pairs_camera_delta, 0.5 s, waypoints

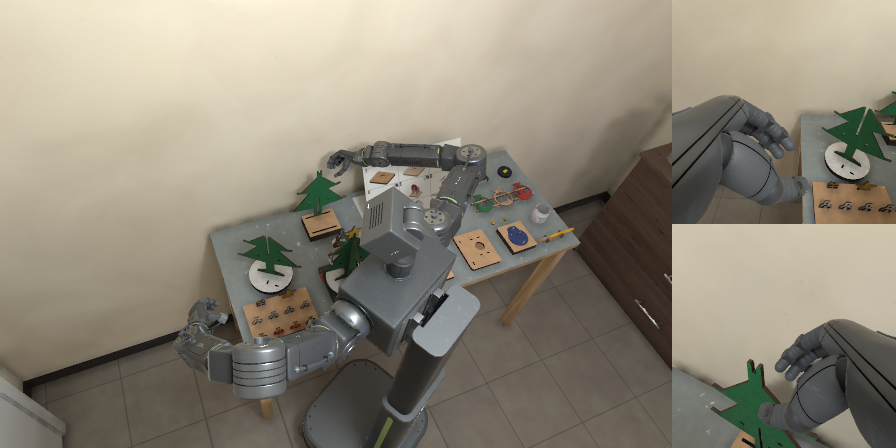R -9 -190 1790, -61 66 45, -48 -75 45, 31, tips 12 18 104, 18 62 105, 3 62 105, -10 62 102, -23 64 91. L -306 227 1325, 42 10 90, 70 60 -39, 27, tips 13 -20 105, 18 -59 106, 4 -59 105, -10 -59 102, -23 -61 92. Base. Camera 2436, 5 -59 -80

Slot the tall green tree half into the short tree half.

R: position x=+0 y=+9 z=+59 rotation rx=+4.4 ry=+6.6 rz=-3.5 grip=+1 thumb thumb_x=+0 thumb_y=+0 thumb_z=+0 index index_x=+0 index_y=+0 index_z=+0 middle middle_x=+0 middle_y=+0 middle_z=+0 ring ring_x=+0 ring_y=+0 ring_z=+0 little little_x=+0 little_y=+0 little_z=+0 | L: position x=+0 y=+0 z=+0 rotation rx=+0.0 ry=+0.1 rz=+0.0 grip=+1 thumb thumb_x=+0 thumb_y=+0 thumb_z=+0 index index_x=+0 index_y=-1 index_z=-1 middle middle_x=+0 middle_y=+0 middle_z=+0 ring ring_x=+0 ring_y=+1 ring_z=+0 little little_x=+0 little_y=+0 little_z=+0 | base forward=+0 left=+0 turn_left=+0.0
